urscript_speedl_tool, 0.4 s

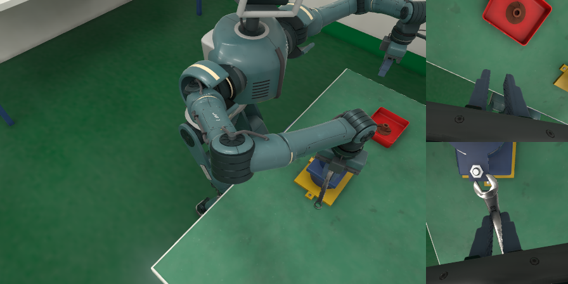R 323 722 439, 1 100 0, 88 -1 -48, 13. L 585 678 831, 0 100 0, -44 0 -90, 21. Base. Camera 912, 0 79 61, 100 0 0

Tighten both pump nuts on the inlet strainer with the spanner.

speedl(in_tool([0.013, -0.004, 0.002, 0.00, 0.00, 0.00]), a=5) # right
rq_move(255) # right
speedl(in_tool([0.000, 0.000, 0.000, 0.00, 0.00, 0.00]), a=5) # left
rq_move(206) # left
set_base([0.000, 0.000, 0.000])
